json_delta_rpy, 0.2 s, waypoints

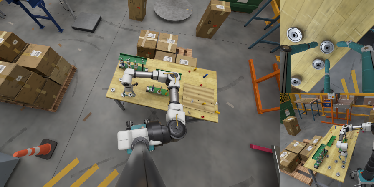R 436 44 46, 0 0 -100, -97 23 0, 61, tips 0 -37 200, 32 19 199, -32 19 199. Base. Camera 44 -12 1047, 36 -5 -93, -13 -99 0

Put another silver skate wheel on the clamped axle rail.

{"arm": {"position": {"x": 0.3, "y": 1.2, "z": -18.1}, "rotation": {"roll": 0.1, "pitch": 0.1, "yaw": 3.3}, "thumb": {"thumb_x": 0.0, "thumb_y": -0.2, "thumb_z": 0.0}, "index": {"index_x": 0.3, "index_y": 0.2, "index_z": 0.1}, "middle": {"middle_x": -0.3, "middle_y": 0.2, "middle_z": 0.1}}}
